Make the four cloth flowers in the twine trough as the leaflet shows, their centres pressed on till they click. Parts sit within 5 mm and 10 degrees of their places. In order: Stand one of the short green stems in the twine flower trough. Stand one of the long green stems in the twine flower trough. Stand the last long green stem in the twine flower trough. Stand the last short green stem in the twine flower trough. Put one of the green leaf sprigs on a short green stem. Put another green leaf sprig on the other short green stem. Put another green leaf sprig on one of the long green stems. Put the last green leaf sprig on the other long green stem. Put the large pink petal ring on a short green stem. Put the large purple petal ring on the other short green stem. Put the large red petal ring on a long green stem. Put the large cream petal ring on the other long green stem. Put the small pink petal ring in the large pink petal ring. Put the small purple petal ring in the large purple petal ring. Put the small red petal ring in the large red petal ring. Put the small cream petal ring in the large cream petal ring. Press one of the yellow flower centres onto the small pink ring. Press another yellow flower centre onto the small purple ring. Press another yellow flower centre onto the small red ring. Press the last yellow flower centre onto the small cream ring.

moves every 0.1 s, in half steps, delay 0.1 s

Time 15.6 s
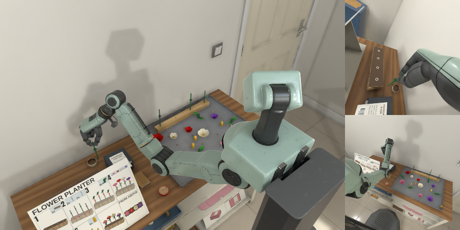C542 R399744465494600495403493475000t520546649i522568650m508553583r487550573e484738438

R402486419500462504500
R410492410500466504500
R419502402500468506500
R427518400500470506500
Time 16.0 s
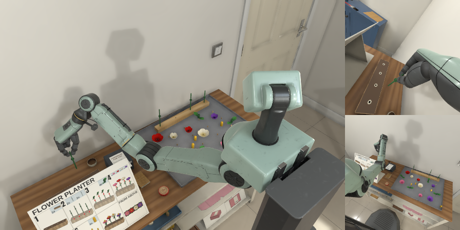C542 R381742449494600493413492452000t520546649i522568650m508553583r487550573e474727434

R431530404500474504500
R438538414500480504500
R448540427500484504500
R460538443500488502500
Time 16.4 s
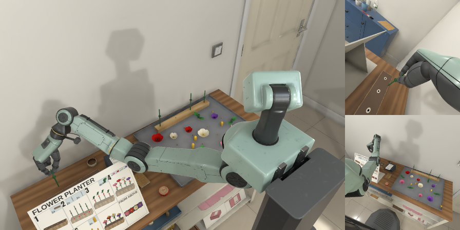C542 R366747428494600492424490435000t520546649i522568650m508553583r487550573e465717425

R469530459500492502500
R479522473
R486514484500498502500
hold
